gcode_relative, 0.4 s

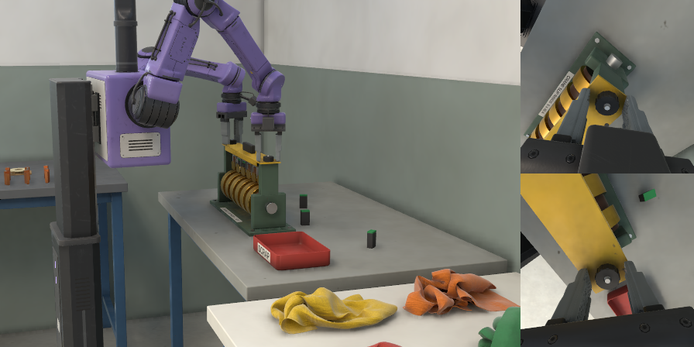R 405 -178 1038, 0 0 -100, 92 -39 0, 44. L 431 200 1038, 0 0 -100, 91 42 0, 44. Base. Camera -384 -2103 1356, 36 92 -17, 93 -37 0

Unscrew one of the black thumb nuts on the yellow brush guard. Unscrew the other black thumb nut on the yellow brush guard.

T1 G91 G1 X0.1 Y-0.1 Z0.7 A0.0 B0.0 C0.0 S11.2
T2 G91 G1 X0.2 Y0.2 Z0.3 A0.0 B0.0 C0.0 S11.6
